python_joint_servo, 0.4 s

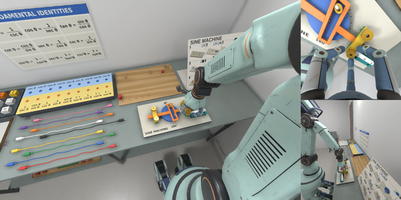R joints 13 4 135 5 31 66, 290 -73 70, 0 0 -100, 11 -99 0, 35, tips 0 -25 146, 22 12 147, -22 13 147. Torso joints 199. Base. Camera 45 193 635, 53 -13 -84, -24 -97 0
arm.servo_j([0.235, 0.063, 2.363, 0.086, 0.541, 1.158])
arm.gripper.move(0.035)
arm.move_thumb(0.000, -0.025, 0.146)
arm.move_index(0.022, 0.012, 0.147)
arm.move_middle(-0.022, 0.013, 0.147)
torso.move(0.199)
base.move(0.000, 0.000, 0.000)

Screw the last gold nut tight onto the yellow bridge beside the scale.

arm.servo_j([0.232, 0.062, 2.370, 0.078, 0.527, 0.267])
arm.move_thumb(0.000, -0.026, 0.147)
arm.move_index(0.023, 0.013, 0.147)
arm.move_middle(-0.022, 0.014, 0.147)
